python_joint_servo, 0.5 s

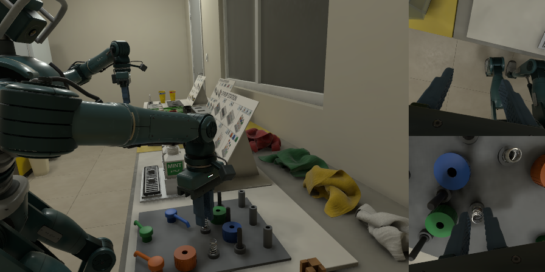R joints 92 71 -106 104 -93 76 -87, 425 -373 52, 0 -1 -100, -86 -50 0, 20. L joints 103 70 -79 124 -73 107 -134, 344 286 252, 1 0 -100, -18 -98 0, 65. Torso joints 319. Base. Camera 241 -903 392, 33 91 -26, 93 -36 -5
right.servo_j([1.610, 1.234, -1.857, 1.814, -1.629, 1.327, -1.511])
right.gripper.move(0.020)
left.servo_j([1.805, 1.225, -1.376, 2.157, -1.268, 1.862, -2.334])
left.gripper.move(0.065)
torso.move(0.319)
base.move(0.000, 0.000, 0.000)

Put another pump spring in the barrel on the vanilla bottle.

right.servo_j([1.638, 1.239, -1.835, 1.827, -1.611, 1.372, -1.508])
right.gripper.move(0.012)
